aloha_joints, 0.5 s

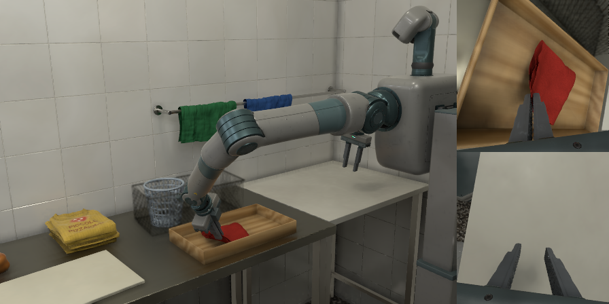R joints 84 51 -100 116 71 -73 -32, 569 -254 136, 17 3 -98, 97 19 17, 46. L joints 12 91 -54 96 139 -35 -2, 429 547 52, 32 -50 -81, 43 -68 59, 4. Torso joints 885. Base. Camera -841 1286 710, 83 -51 -24, -53 -85 -2
[0.207, 1.597, -0.941, 1.671, 2.434, -0.617, -0.038, 0.03, 1.465, 0.892, -1.744, 2.033, 1.240, -1.280, -0.557, 0.36, 0.885, 0.000, 0.000, 0.000]

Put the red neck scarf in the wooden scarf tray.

[0.180, 1.592, -0.974, 1.584, 2.545, -0.602, -0.127, 0.05, 1.465, 0.892, -1.744, 2.033, 1.240, -1.279, -0.558, 0.36, 0.885, 0.000, 0.000, 0.000]
